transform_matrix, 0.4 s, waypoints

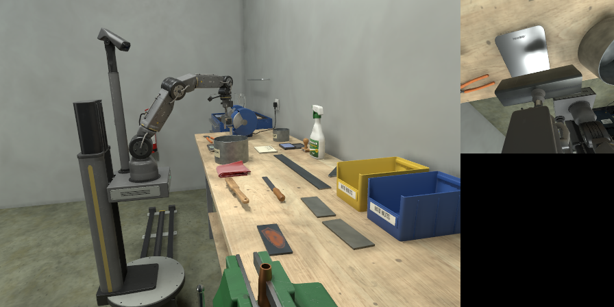R 533 234 205, 0 0 -100, 4 -100 0, 0. Base. Camera 300 -1544 425, 13 96 -24, 99 -15 -4
matrix: 0.999 0.037 -0.004 0.533 0.037 -0.999 -0.002 0.234 -0.004 0.002 -1.000 0.205; gripper: 0.000
base: 0.000 0.000 0.000

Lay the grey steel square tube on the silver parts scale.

matrix: 1.000 0.027 -0.005 0.539 0.027 -1.000 -0.004 0.274 -0.005 0.004 -1.000 0.122
